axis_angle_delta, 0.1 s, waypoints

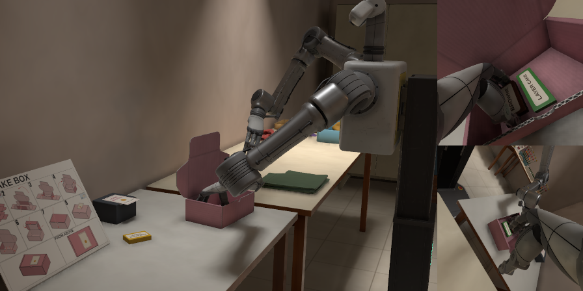R 541 -232 990, 27 9 -96, -36 93 -1, 90, tips 10 -2 134, 25 105 136, 7 104 135, -12 105 132. L 574 56 799, 0 0 -100, -99 15 0, 80, tips 11 -2 134, 25 -99 136, 7 -99 135, -11 -99 131. Base. Camera -173 1750 1429, 39 -90 -19, -92 -40 2

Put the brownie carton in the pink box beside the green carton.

right position: 0.0 0.0 0.0; rotation: -0.95 0.32 0.03 0.1; gripper: 9.1; thumb: 0.0 0.0 0.0; index: 0.0 0.0 0.0; middle: 0.0 0.0 0.0; ring: 0.0 -0.1 0.0
left position: -0.1 0.1 0.0; rotation: -0.71 -0.67 0.22 0.2; gripper: 8.1; thumb: 0.0 0.0 0.1; index: 0.0 -0.1 0.0; middle: 0.0 -0.1 0.0; ring: 0.0 -0.1 0.0
base: 0.0 0.0 0.0
